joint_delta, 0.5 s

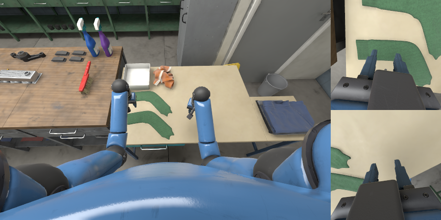R joints -4 3 114 -4 -110 27, 462 -204 932, 12 -6 -99, -43 -90 1, 40. L joints -4 14 100 0 -106 3, 537 186 932, 14 0 -99, -1 -100 0, 40. Torso joints 738. Base. Camera 95 -2 1645, 48 -3 -88, -6 -100 0

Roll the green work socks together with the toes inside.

R502499501501500498500 L498500501499499501500 B511559500
